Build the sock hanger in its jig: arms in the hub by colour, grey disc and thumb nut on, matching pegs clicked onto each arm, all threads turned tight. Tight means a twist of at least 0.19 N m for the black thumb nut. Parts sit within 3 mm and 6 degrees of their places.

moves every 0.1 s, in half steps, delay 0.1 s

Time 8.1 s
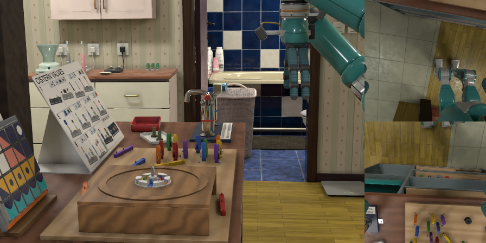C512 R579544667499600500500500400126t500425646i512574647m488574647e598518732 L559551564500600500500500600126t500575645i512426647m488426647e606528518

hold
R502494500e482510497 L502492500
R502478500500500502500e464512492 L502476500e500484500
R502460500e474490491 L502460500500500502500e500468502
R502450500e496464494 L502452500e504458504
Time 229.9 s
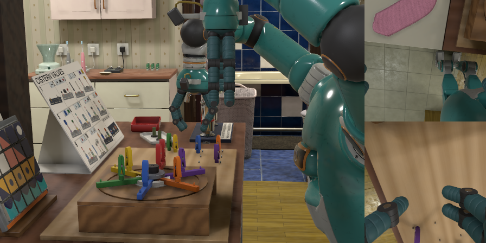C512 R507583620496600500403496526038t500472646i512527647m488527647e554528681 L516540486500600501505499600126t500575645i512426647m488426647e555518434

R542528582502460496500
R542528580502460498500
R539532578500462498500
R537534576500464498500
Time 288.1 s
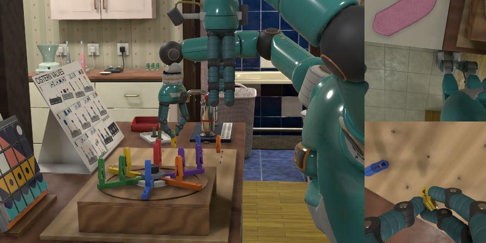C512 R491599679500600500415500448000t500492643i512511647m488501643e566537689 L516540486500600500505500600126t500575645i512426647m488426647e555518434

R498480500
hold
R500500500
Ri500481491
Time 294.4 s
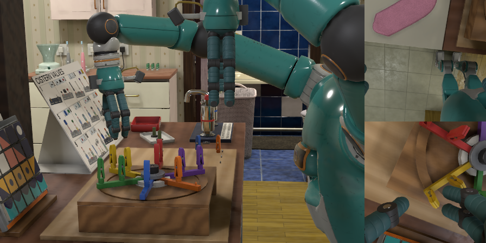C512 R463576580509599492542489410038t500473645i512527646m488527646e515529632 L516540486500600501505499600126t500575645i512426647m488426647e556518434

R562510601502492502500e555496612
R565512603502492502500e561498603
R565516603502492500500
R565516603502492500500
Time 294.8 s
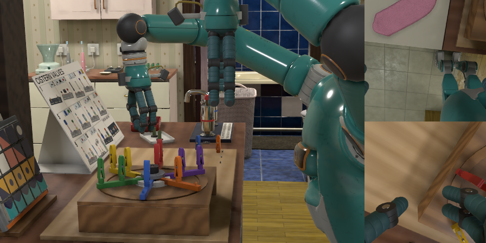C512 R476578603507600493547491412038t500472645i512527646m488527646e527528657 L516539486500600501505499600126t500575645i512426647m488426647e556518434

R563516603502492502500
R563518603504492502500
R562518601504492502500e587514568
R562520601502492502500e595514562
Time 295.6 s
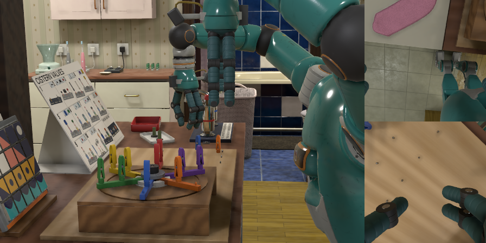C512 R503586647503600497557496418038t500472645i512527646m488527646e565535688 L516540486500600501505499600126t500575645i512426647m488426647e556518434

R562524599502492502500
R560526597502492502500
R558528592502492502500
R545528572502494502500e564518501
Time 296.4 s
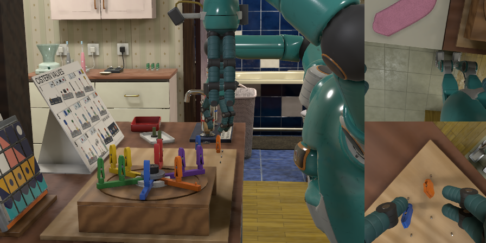C512 R523596681499600500565500424038t500472645i512527646m488527646e598543693 L516539486500600501505499600126t500575645i512426647m488426647e556518434

hold
R500502498t500503500i500496500m500496500
R500510498t500504500i500495500m500495500
R500520498500502500500i500495500m500495500
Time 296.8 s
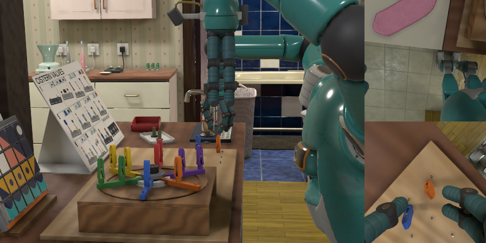C512 R524597681500600500565500424037t500472645i512526646m488526647e598543693 L516540486500600500505500600126t500575645i512426647m488426647e556518434

R500526498500504500500t500504500i500495500m500495500
R500528498500504500500t500504500i500495500m500495500
R500524498t500504500i500495500m500495500
R500518498500502500500t500504500i500495500m500495500
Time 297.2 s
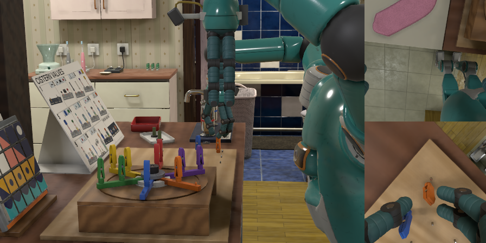C512 R524602681500600500563500423026t500477645i512520646m488520647e598543693 L516540486500600500505500600126t500575645i512426647m488426647e556518434

R500510500t500504500i500495500m500495500
R500506500t500504500i500495500m500495500
Rt500504500i500495500m500495500
Rt500504500i500495500m500495500
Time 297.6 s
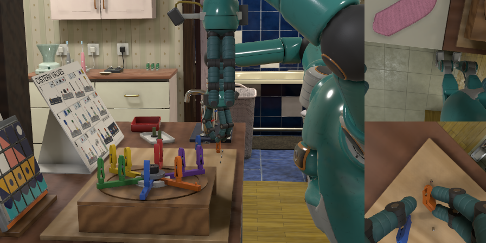C512 R523604680500600500563500422015t500482645i512514647m488514647e598542693 L516540486500600500505500600126t500575645i512426647m488426647e556518434

Rt500504500i500495500m500495500
Rt500504501i500495500m500495500
Rt500504501i500495500m500495500
Rt500501500i500499500m500499500
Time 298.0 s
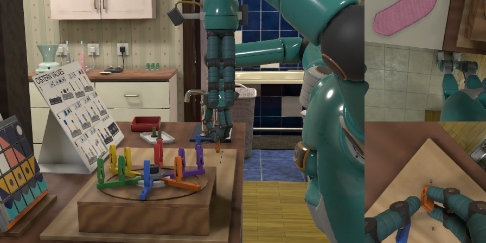C512 R523605680500600500563500422005t500486646i512509647m488509647e598542693 L516540486500600500505500600126t500575645i512426647m488426647e556518434

Rt500507496i500494497m500494497
R500500500t500514492i500489494m500489494
R500494500t500518491i500486493m500486493
R500484500
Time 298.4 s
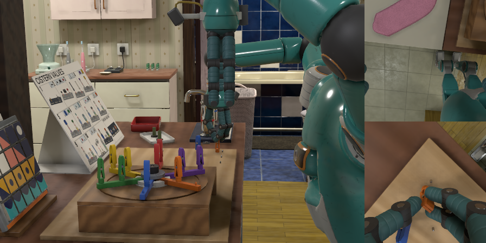C512 R524604680500600500563500422002t500488645i512507646m488507646e598542693 L516540486500600500505500600126t500575645i512426647m488426647e556518434

R500472500t500517492i500486494
R500464500
R500462500
R500466500
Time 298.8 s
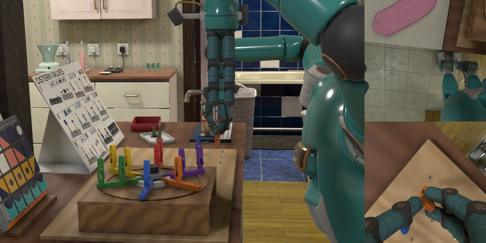C512 R524598680500600500563500422001t500489645i512507646m488507646e598542693 L516540486500600500505500600126t500575645i512426647m488426647e556518434

R500480500
hold
hold
hold
R497484472500502498500
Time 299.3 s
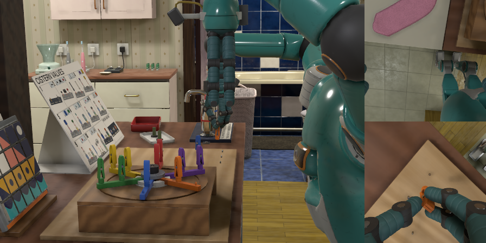C512 R524594680500600500563500422001t500489645i512507646m488507646e598542693 L516540486500600500505500600126t500575645i512426647m488426647e556518434

R491466442500506498500
R486456413500508500500
R485454393500512500500
R485456381498512498500
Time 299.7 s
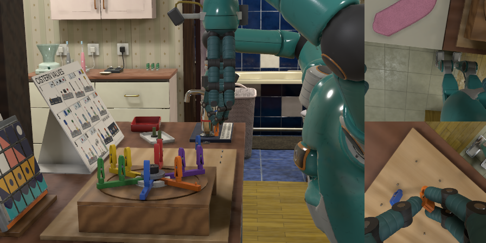C512 R522589669500600500560500420001t500489645i512507646m488507646e593541693 L516540486500600500505500600126t500575645i512426647m488426647e556518434

R485460379498512498500
R485462379498512498500
R483464379498514498500e407466472
R483466377498514500500
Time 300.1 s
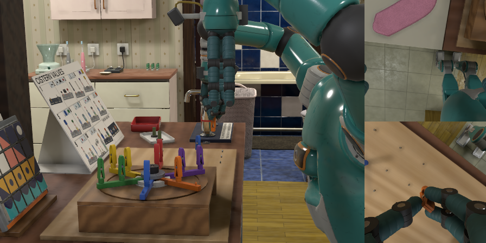C512 R519580643501600499552499415001t500489645i512507646m488507646e575536691 L516540486500600500505500600126t500575645i512426647m488426647e555518434

R485466377498514500500
R485470377496512498500
R483472377496512500500e413456432
R483474375498514500500e416454420
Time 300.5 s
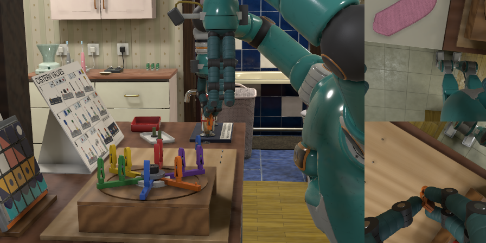C512 R516572617502600498544497410001t500489645i512507646m488507646e554527680 L516540486500600500505500600126t500575645i512426647m488426647e555518434

R485478375498514500500e422458411
R485482375498512500500e430464407
R483484375496512500500e438468401
R483490375496512500500e445472396
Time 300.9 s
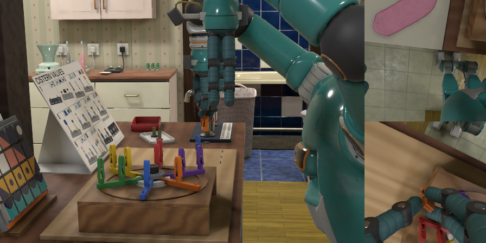C512 R512568589502600497535496406001t500489645i512507646m488507646e537518661 L516540486500600500505500600126t500575645i512426647m488426647e555518434

R485494375498512500500e451478392
R485504375498512500500e457486388
R485516377498514500500e465494389
R485540387496512500500e470506399
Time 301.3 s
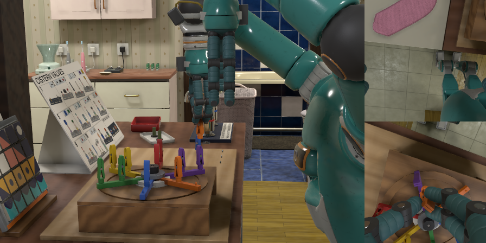C512 R509566562502600496526495404001t500489645i512507646m488507646e526513637 L516540486500600500505500600126t500575645i512426647m488426647e555518434

R488558404496510502500
R491564440498508502500
R495558474
R498536496
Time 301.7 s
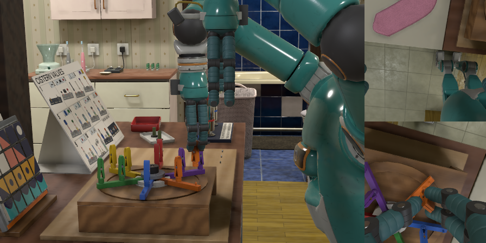C512 R506577541502600494518494402001t500489645i512507646m488507646e520516619 L516540486500600500505500600126t500575645i512426647m488426647e555518434

R500512500498500500500
hold
hold
R502500498
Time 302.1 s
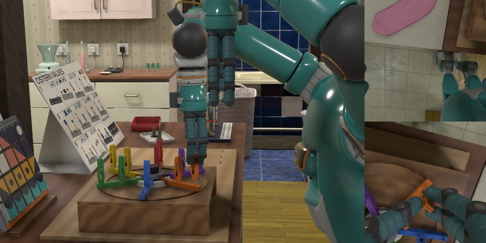C512 R506582541502600494518493402001t500489645i512507646m488507646e518518618 L516540486500600500505500600126t500575645i512426647m488426647e555518434

R504502496500502500500
hold
R502502500
R500504500
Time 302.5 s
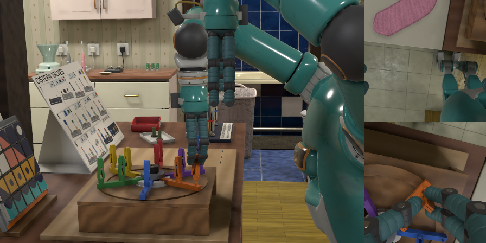C512 R507582540502600494517493402001t500489645i512507646m488507646e518518618 L516540486500600501505500600126t500575645i512426647m488426647e555518434

R500506500
R500508500
R500510500
R500512500
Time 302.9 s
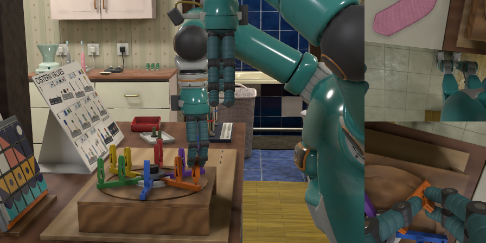C512 R507583540502600493517493402001t500489645i512507646m488507646e518519618 L516540486500600500505500600126t500575645i512426647m488426647e555518434

R502514500e500500498
R502520500e500500496
R500524498i500485493
R500524500
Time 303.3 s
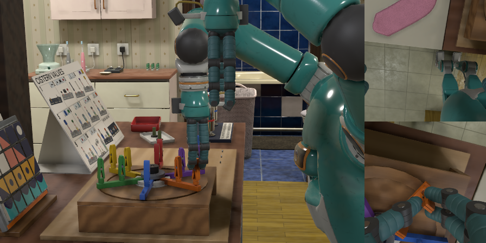C512 R507585540501600493517493402001t500489644i512507646m488507646e518518618 L516539486500600500505500600126t500575645i512426647m488426647e555518434

R500518500
R500512502i500486494m500487494
R500504502
R500502502
R500500502
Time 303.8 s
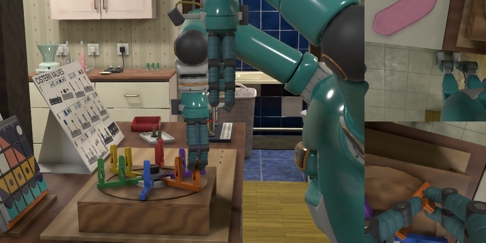C512 R507585540501600493517493402001t500489644i512507646m488507646e518519618 L516540486500600500505500600126t500575645i512426647m488426647e555518434

R500498502
hold
R500500500
hold
Rt500513494i500489495m500490495
R500504500t500504498i500496498m500496498
R500510500t500499500i500501500m500501500
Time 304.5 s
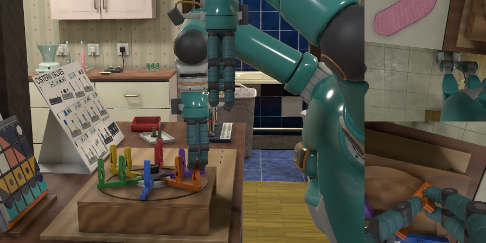C512 R507585540502600493517493402002t500489644i512507646m488507646e518519618 L516540486500600501505500600126t500575645i512426647m488426647e555518434

R500510500t500498500i500502500m500502500
Rt500497500i500503500m500503500
Rt500496500i500504500m500504500
R500496500t500487500i500516500m500516500
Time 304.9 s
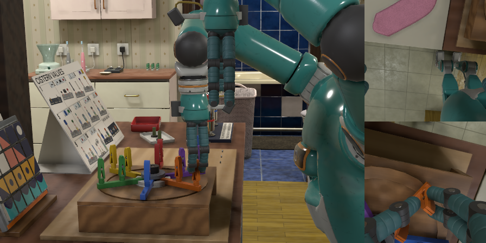C512 R507586540502600493517493402008t500485645i512510646m488510646e518519618 L516540486500600500505500600126t500575645i512426647m488426647e555518434

R500468500t500486501i500518500m500517501
R500444504t500491501i500513500
R501448520
R502466542502498500500t500499500e516480535
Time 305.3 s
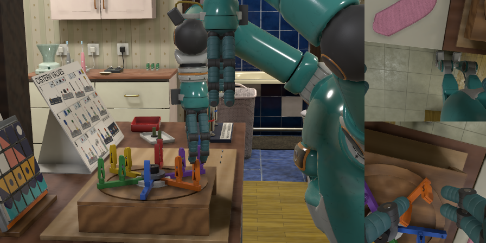C512 R507579541501600493517493402036t500473645i512526647m488526647e519517618 L516540486500600501505499600126t500575645i512426647m488426647e555518434

R501482576e517488567
R501494604502498500500e520500597
R501504620502496500500e525510609
R501508622502496500500e533514611
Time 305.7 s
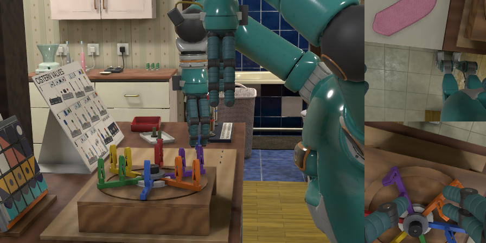C512 R507575559501600494519494402038t500472645i512527647m488527647e523515632 L516540486500600501505499600126t500575645i512426647m488426647e556518434

R501508620502496500500e541518606
R503512622e548522602
R503512622502496498500e554526598
R501512622502496500500e560528589
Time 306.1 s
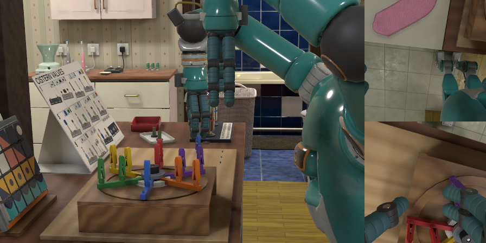C512 R507577585501600495521495402038t500472645i512527647m488527647e532519656 L516540486500600501505499600126t500575645i512426647m488426647e555518434

R501516622504496500500e566530585
R501516620e569532577
R501516620502498500500e575532569
R503518620502496500500
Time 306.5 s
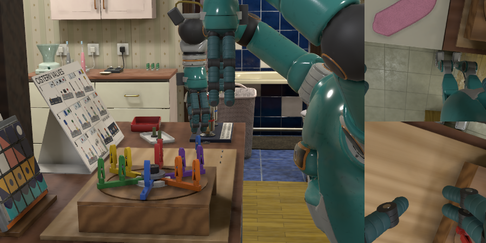C512 R507580611501600496523496403038t500472645i512527647m488527647e546526675 L516540486500600501505499600126t500575645i512426647m488426647e556518434

R503518620
R501518620504496500500
R501522622
R501522620502496500500
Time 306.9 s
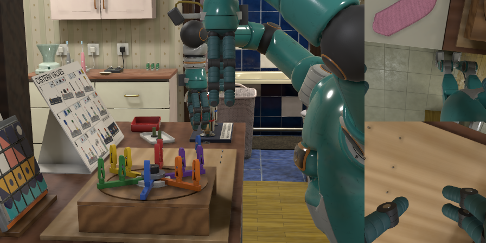C512 R508585638501600498526498404038t500472645i512527647m488527647e563533686 L516540486500600501505499600126t500575645i512426647m488426647e555518434

R501524620502496502500
R501526618
R501528614502498500500
R501530608502496500500
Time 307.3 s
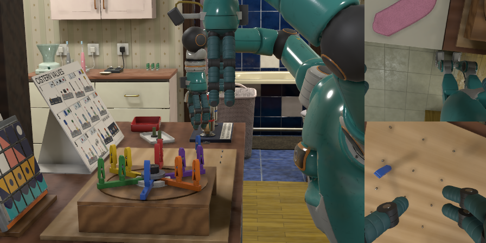C512 R508590664500600498528498404038t500472645i512527647m488527647e577538691 L516540486500600501505499600126t500575645i512426647m488426647e555518434

R502532584
R502530556504498502500
R501518526
hold
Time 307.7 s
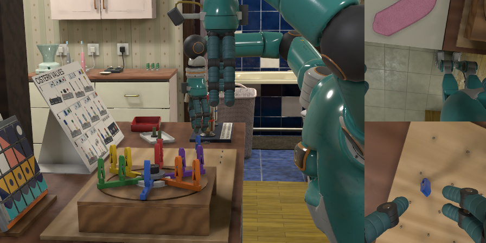C512 R509596680500600500530500405038t500472645i512527647m488527647e583540692 L516540486500600501505499600126t500575645i512426647m488426647e555518434

R498500500500500500500
hold
hold
R500510498500498500500t500504500i500496500m500495500
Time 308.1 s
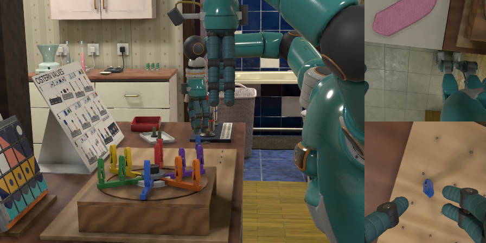C512 R508597680500600500530500405038t500472645i512527647m488527647e583540692 L516540486500600500505500600126t500575645i512426647m488426647e555518434

R502520498500494500500t500505500i500495500m500494500
R502528500500492500500t500505500i500495500m500494500
R500528500500494500500t500505500i500495500m500494500
R500524500t500505500i500495500m500494500
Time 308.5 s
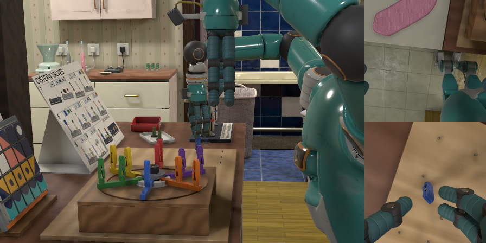C512 R509601680500600500534500406028t500477645i512523647m488521647e583540693 L516540486500600500505500600126t500575645i512426647m488426647e555518434

R500518500t500505500i500495500m500494500
R500510500t500505500i500495500m500494500
R500504500t500505500i500495500m500494500
R500502500t500505500i500495500m500494500
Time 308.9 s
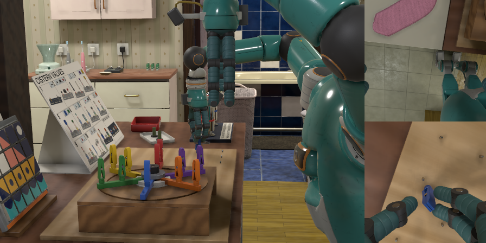C512 R509604680500600500535500406015t500483645i512517647m488514647e583540693 L516540486500600500505500600126t500575645i512426647m488426647e555518434

Rt500505500i500495500m500494499
Rt500505500i500495500m500494499
Rt500505500i500495500m500494500
Rt500501500i500499500m500499500
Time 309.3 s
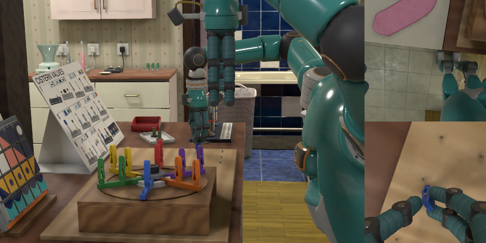C512 R509605680500600500535500406005t500488646i512512647m488508647e583540693 L516540486500600500505500600126t500575645i512426647m488426647e555518434

R500498500t500507496i500494497m500495497
R500494500t500514492i500489494m500490494
R500486500t500518490i500485493m500487493
R500474500m500489495
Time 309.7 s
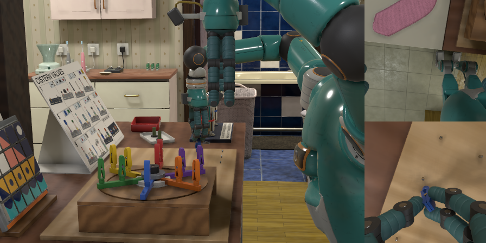C512 R509604680500600500535500406000t500491644i512511646m488505645e583540693 L516540486500600500505500600126t500575645i512426647m488426647e555518434

R500464500t500515492i500484493m500492496
R498460500m500493497
R500466500
R500480498
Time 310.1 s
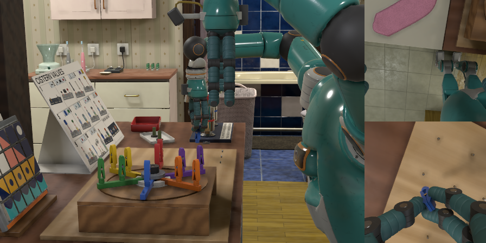C512 R509596680500600500534500406000t500492644i512511646m488503644e583540692 L516540486500600500505500600126t500575645i512426647m488426647e555518434

hold
R500500500
hold
R500498498
R497482482500504500500
R492464458500508500500
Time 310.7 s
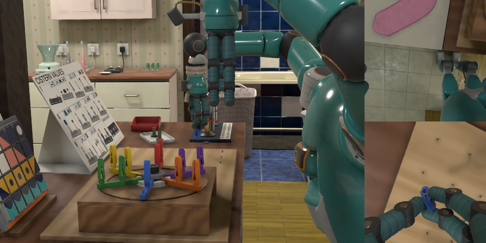C512 R509594680500600500534500406000t500492644i512511646m488503644e583539692 L516540486500600500505500600126t500575645i512426647m488426647e555518434

R485458425498514498500t500515493i500483492m500494498
R480462399498518498500
R479466385498520498500e439478483
R479468383498520498500e435472477
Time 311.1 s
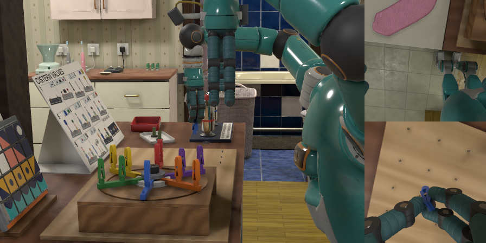C512 R506586665501600499525499403000t500492644i512511646m488503645e575538691 L516540486500600500505500600126t500575645i512426647m488426647e555518434

R479468383498520498500
R479472383498520498500
R477472381498522500500
R479472381498522500500e426466449
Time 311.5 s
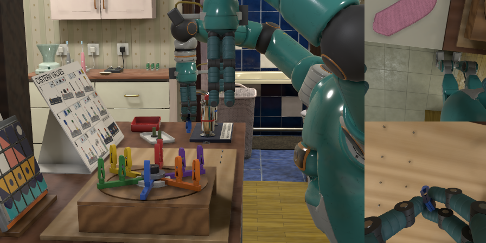C512 R501580640502600498511498401000t500492644i512511646m488503645e560532685 L516540486500600500505500600126t500575645i512426647m488426647e555518434

R479472381496522498500e429464443
R479472383496520498500i500482491e431464435
R477476383498520500500
R477476383498522500500
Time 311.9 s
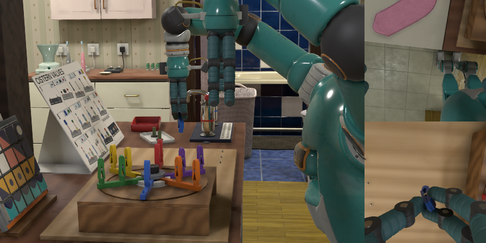C512 R497574614502600496495496400000t500492644i512511646m488503645e544525673 L516540486500600500505500600126t500575645i512426647m488426647e555518434

R479476381496522500500
R479476381496520500500e450472414
R479478381496520500500e456470406
R479480381496520500500e460476402
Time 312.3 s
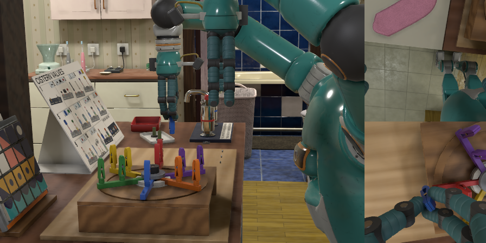C512 R492569588502600494480494402000t500492644i512511646m488503645e531519655 L516540486500600500505500600126t500575645i512426647m488426647e555518434

R479482381496520502500e466482397
R477484381498522502500e471488393
R477486381498522500500e477492389
R479492379496520500500e483498387
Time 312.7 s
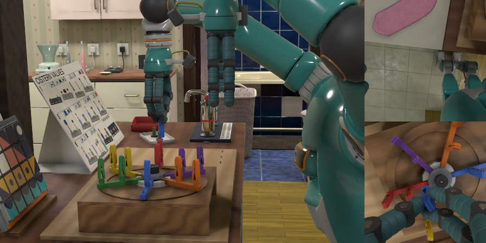C512 R488565562501600492465493407000t500492644i512511646m488503645e523515632 L516540486500600500505500600126t500575645i512426647m488426647e555518434

R481506381496520502500e487508386
R481522389498520502500e491518392
R484550415498518502500e491526422
R490574444496514502500e486532459
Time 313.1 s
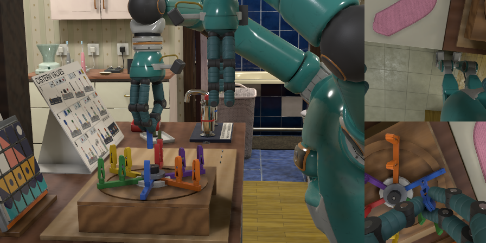C512 R483566536500600490451492413000t500492644i512511646m488503645e520516607 L516540486500600500505500600126t500575645i512426647m488426647e555518434

R495576474496508502500e485528489
R498560492498504500500
R500532500
R500514502
